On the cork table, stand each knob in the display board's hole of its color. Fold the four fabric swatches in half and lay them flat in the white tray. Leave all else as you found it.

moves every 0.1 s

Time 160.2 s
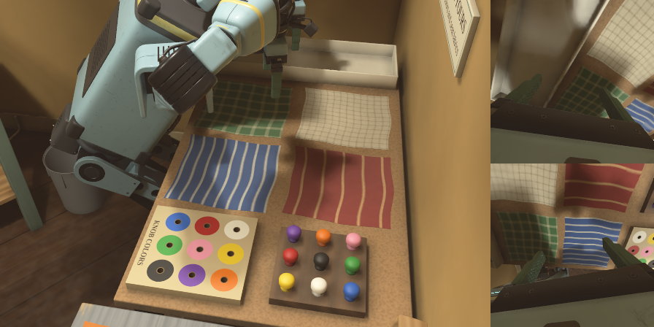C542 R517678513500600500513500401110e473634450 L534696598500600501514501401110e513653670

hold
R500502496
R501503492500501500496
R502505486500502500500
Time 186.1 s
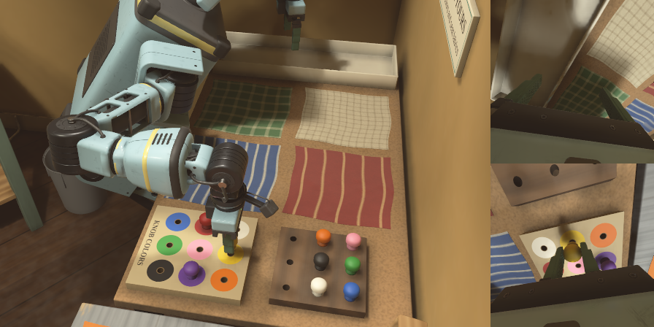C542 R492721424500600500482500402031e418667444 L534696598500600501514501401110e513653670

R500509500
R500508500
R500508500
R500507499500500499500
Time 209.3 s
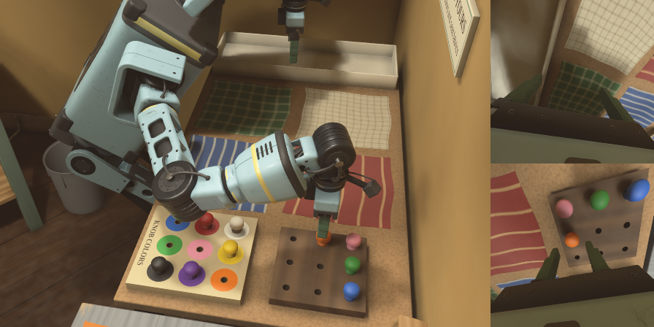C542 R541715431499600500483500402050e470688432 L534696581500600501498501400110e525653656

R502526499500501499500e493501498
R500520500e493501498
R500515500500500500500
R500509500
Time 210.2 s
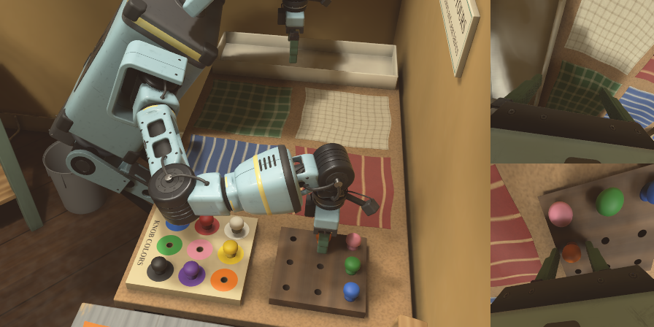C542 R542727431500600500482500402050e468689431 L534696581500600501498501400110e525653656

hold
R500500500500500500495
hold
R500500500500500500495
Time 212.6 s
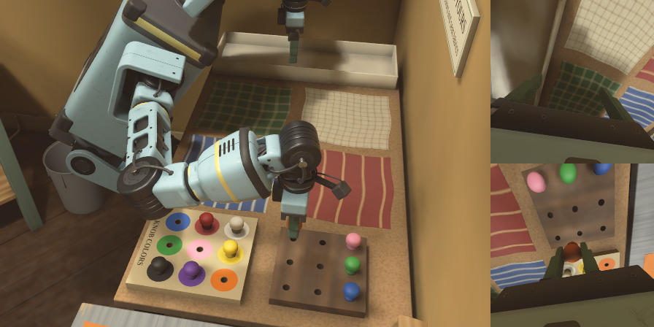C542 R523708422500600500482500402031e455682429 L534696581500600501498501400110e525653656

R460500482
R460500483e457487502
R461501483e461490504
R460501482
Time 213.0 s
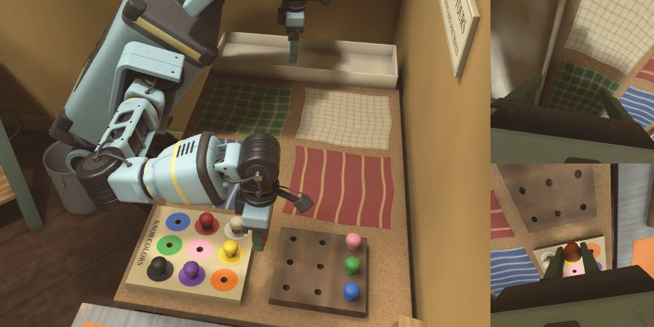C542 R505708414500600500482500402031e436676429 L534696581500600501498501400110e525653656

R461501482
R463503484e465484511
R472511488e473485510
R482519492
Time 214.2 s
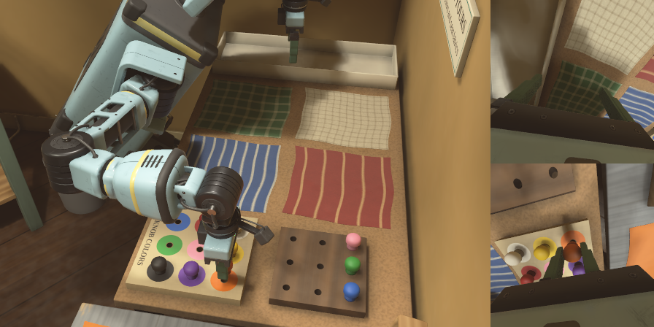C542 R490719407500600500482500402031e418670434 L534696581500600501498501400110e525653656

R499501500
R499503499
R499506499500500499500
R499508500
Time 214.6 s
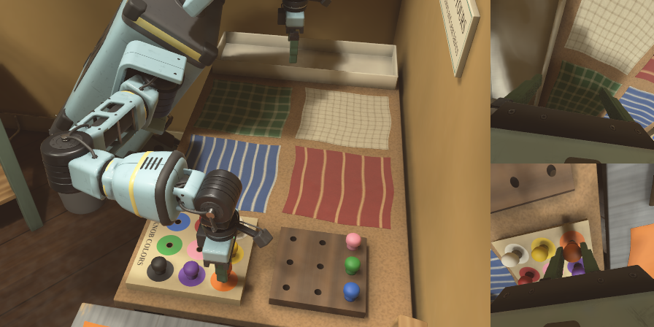C542 R489722407500600500482500402031e418670435 L534696581500600501498501400110e525653656

R500508500
R500509500
R501510500
R501510499
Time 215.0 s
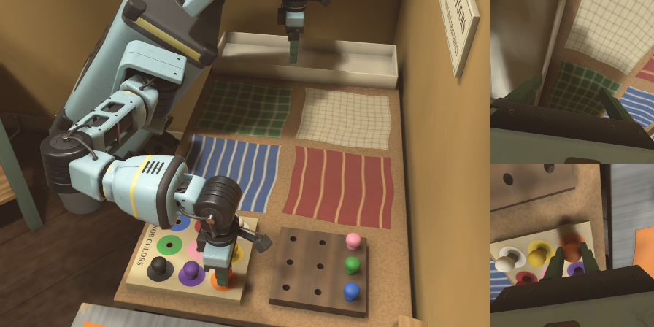C542 R489725407500600500482500402031e417670435 L534696581500600501498501400110e525653656

R500506500
R500504500
hold
hold
R500501499500500500519
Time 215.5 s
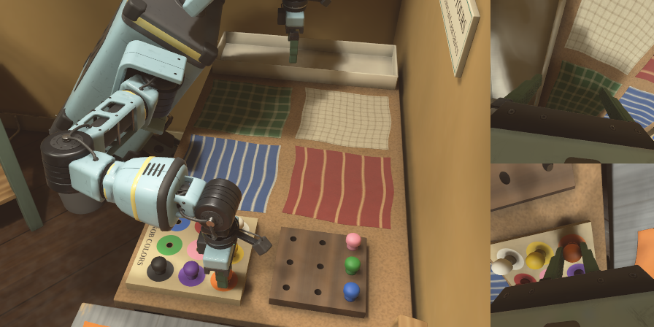C542 R489727407501600500482500402031e417670435 L534696581500600501498501400110e525653656

hold
hold
hold
hold
hold
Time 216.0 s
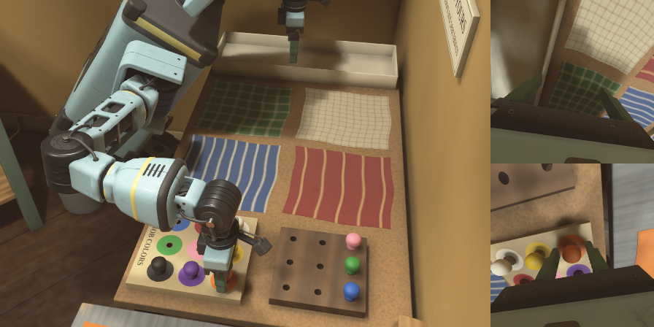C542 R489727406501600500482500402050e417670435 L534696581500600501498501400110e525653656

R500496500
R500492501
R500487501
R500482500e499502500
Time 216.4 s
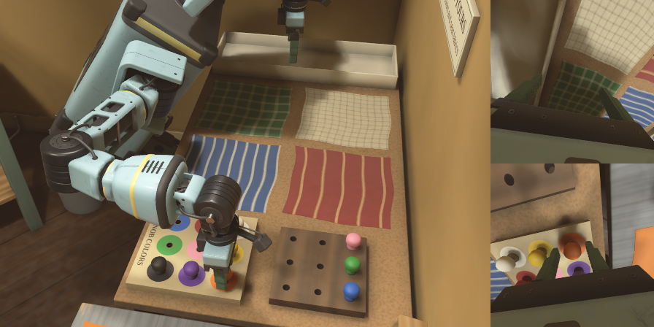C542 R489724407501600500482500402050e417670435 L534696581500600501498501400110e525653656

R501476500
R505474500
R517478498
R531486495
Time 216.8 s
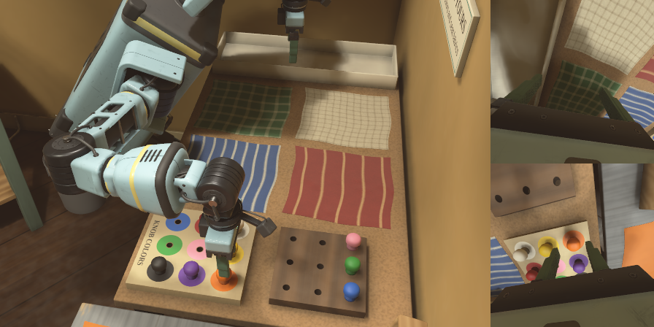C542 R493713406501600500482500402050e421670433 L534696581500600501498501400110e525653656

R539495493
R543501493
R543503493499500500500
R543503493
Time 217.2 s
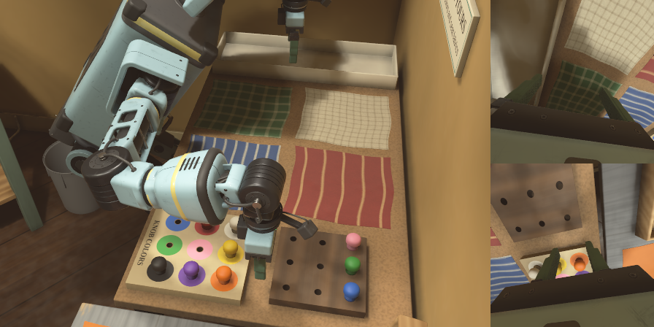C542 R511712403500600500482500402050e441677429 L534696581500600501498501400110e525653656

R543503493
R543503493
R544502492
R544502492e554507512
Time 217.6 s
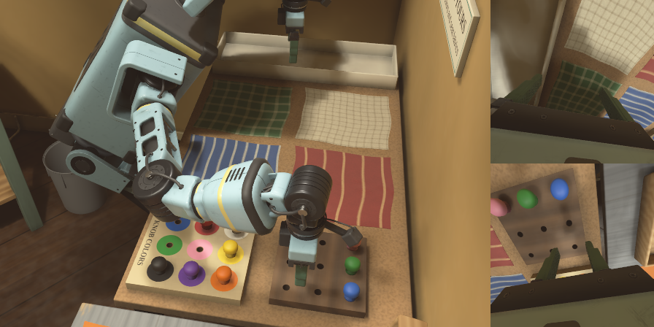C542 R530714400500600500482500402050e465686431 L534696581500600501498501400110e525653656

R543505493
R539508493
R531515494
R524519495
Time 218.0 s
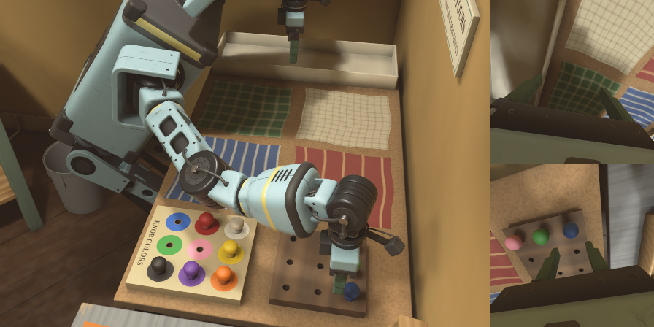C542 R546718398500600501482501402050e485685438 L534696581500600501498501400110e525653656

R516519495
R511517496
R507513498
R505508499
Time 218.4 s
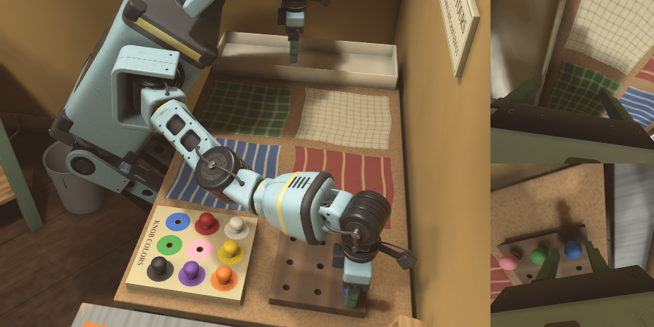C542 R552726397500600500482500402050e491686442 L534696581500600501498501400110e525653656

R502504499
hold
hold
hold
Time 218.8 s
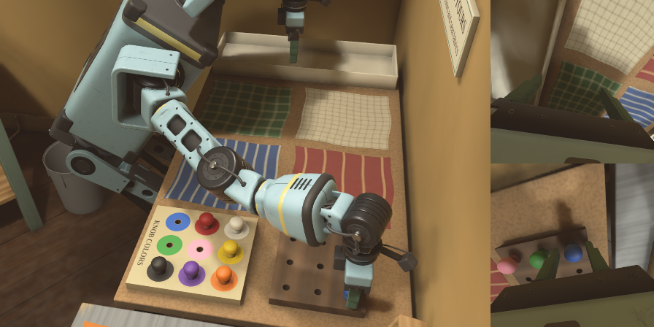C542 R552727397500600499482499402050e492686442 L534696581500600501498501400110e525653656

R499501499501500500494
R499502498
hold
R500500500500500500495
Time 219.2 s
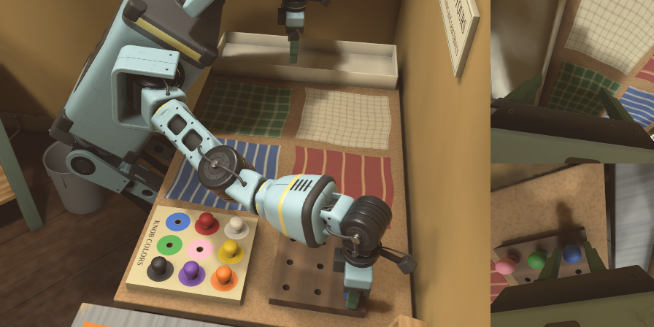C542 R552727396500600500482500402044e492686442 L534696581500600501498501400110e525653656

R500500500
R500500500500500500495
R500500500
R500500500500500500495
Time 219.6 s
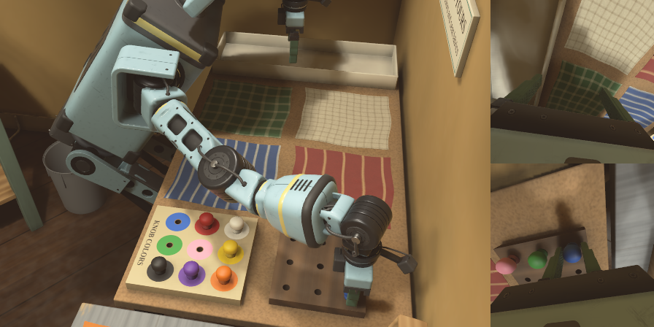C542 R552727396500600500482500402032e492686442 L534696581500600501498501400110e525653656

hold
R500500500500500500495
hold
R500500500500500500495
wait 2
R500497500
R500493500
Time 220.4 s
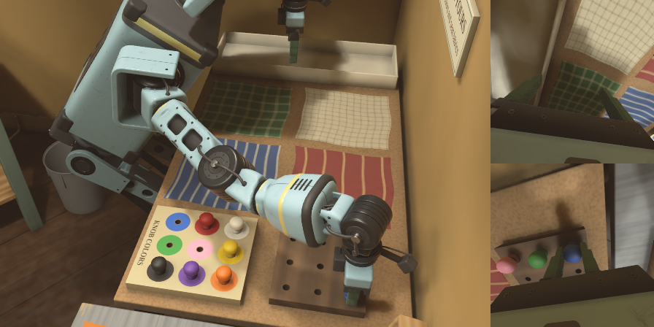C542 R552726396500600500482500402031e492686442 L534696581500600501498501400110e525653656

R500488500
R499484500
R496480501
R492478504
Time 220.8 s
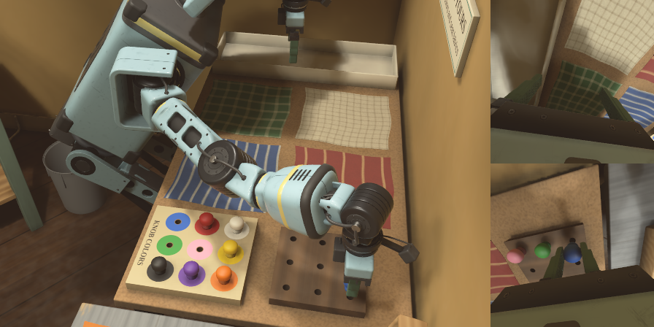C542 R551719397500600500482500402031e492683443 L534696581500600501498501400110e525653656

R484482508
R477487513
R469487517
R463486521500500501500
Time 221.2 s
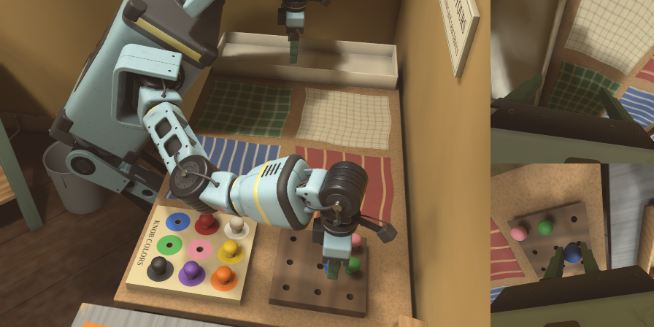C542 R540712403500600499482499402031e479686435 L534696581500600501498501400110e525653656

R459487523e448495483
R459490523
R459494523
R459497524
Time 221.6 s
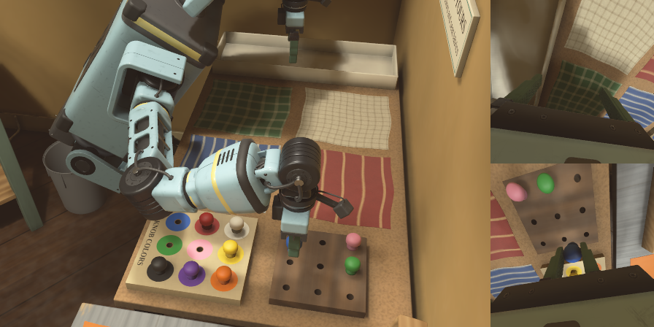C542 R522708413500600499482499402031e456683429 L534696581500600501498501400110e525653656

R458499524
R458500524
R458500524
R459500523e453483511
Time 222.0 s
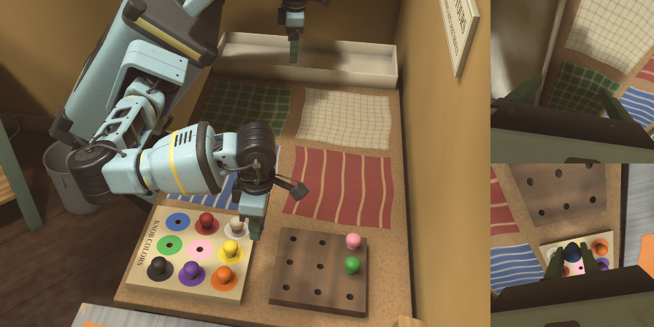C542 R504708423500600499482499402031e432673430 L534696581500600501498501400110e525653656

R459500523e456488513
R458501523
R458501523
R459500523
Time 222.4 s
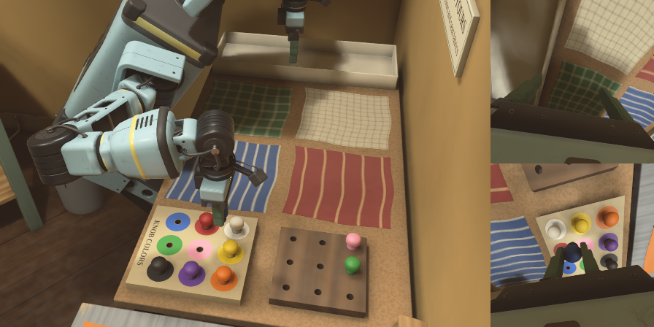C542 R486708433500600500482500402031e412667437 L534696581500600501498501400110e525653656

R459500524e460499523
R458501524500500501500e460503525
R461501521
R466503519
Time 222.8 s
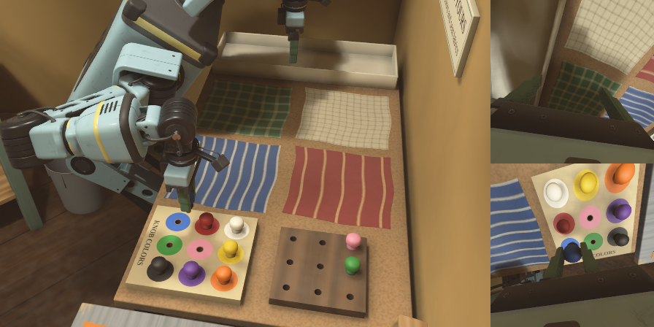C542 R468708443500600499482499402031e395668448 L534696581500600501498501400110e525653656

R474509514
R483517509
R492520505
R498518501e495507503
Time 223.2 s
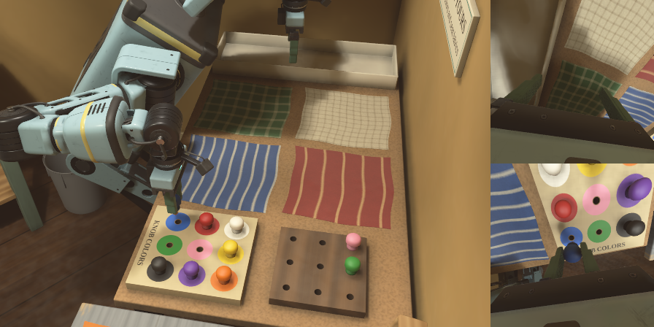C542 R462715446500600500482500402031e386669456 L534696581500600501498501400110e525653656

R500514500e499507500
R500509500
R500505500
hold
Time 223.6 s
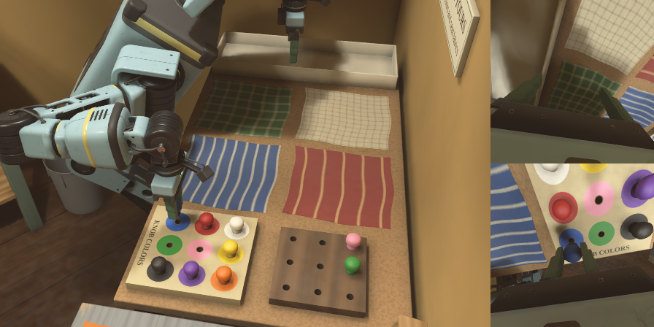C542 R461719446500600500482500402031e386671456 L534696581500600501498501400110e525653656

hold
R501501500
R501503501
R501505501
R502507501
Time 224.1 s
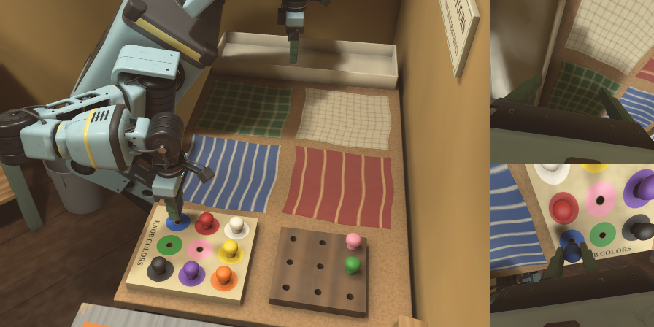C542 R462720447500600500482500402031e386671455 L534696581500600501498501400110e525653656

R501508500
R500509500
R500508500
R500508500
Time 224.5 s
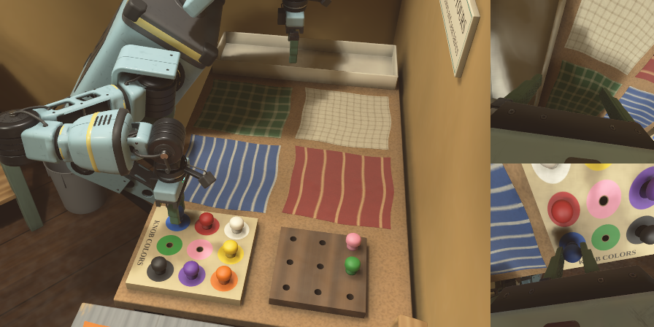C542 R462724447500600500482500402031e386672455 L534696581500600501498501400110e525653656

R500506500
R500504500
hold
hold
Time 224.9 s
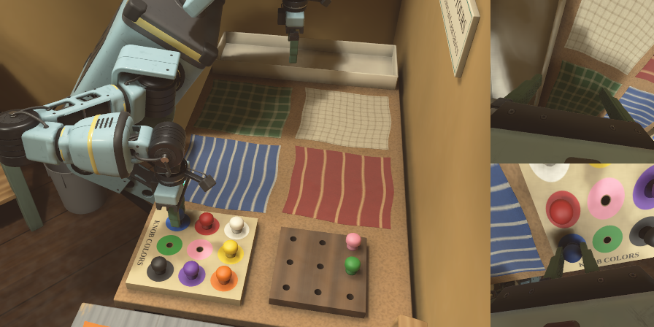C542 R462726447500600500482500402031e386672455 L534696581500600501498501400110e525653656

hold
R500500500501500500519
hold
hold
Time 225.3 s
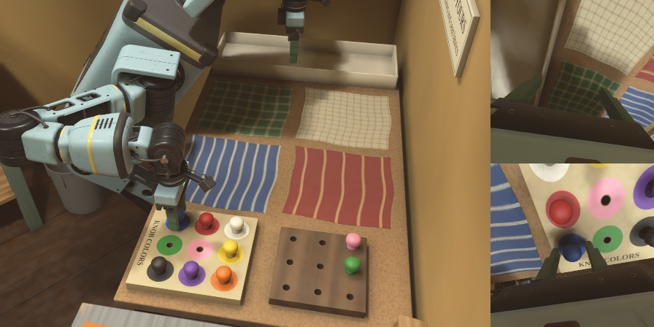C542 R462726447500600501482500402050e386672455 L534696581500600501498501400110e525653656

hold
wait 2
R500496500
R500492500
R500487500499500500500e500501499
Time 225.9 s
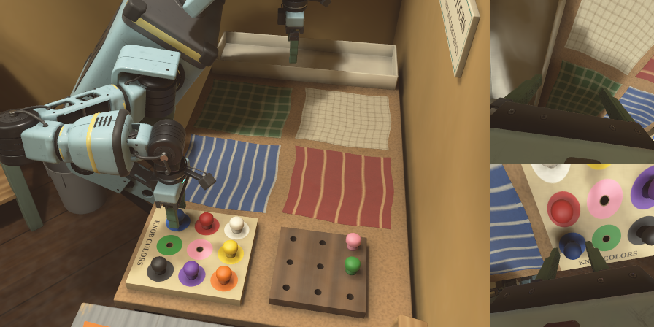C542 R462724447500600501482501402050e386671455 L534696581500600501498501400110e525653656

R500482500
R502476499
R507473497500500500500
R520479493
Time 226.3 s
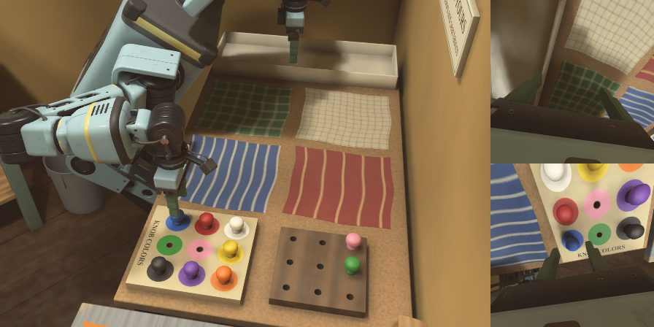C542 R465713446500600499482499402050e388670454 L534696581500600501498501400110e525653656

R532488488e532494473
R539495485e537498470
R542498484e540500471
R542499484e541502474
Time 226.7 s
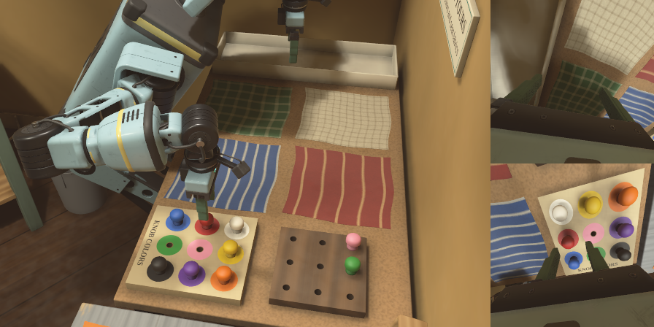C542 R482711439500600500482500402050e404668442 L534696581500600501498501400110e525653656

R542500484e541506477
R542500484
R542499484
R541500484500500499500
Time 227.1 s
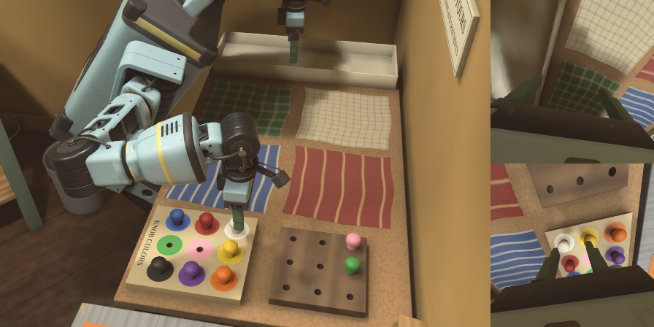C542 R501710432500600500482500402050e423671433 L534696581500600501498501400110e525653656

R542500484
R541499484
R541499484
R542500484
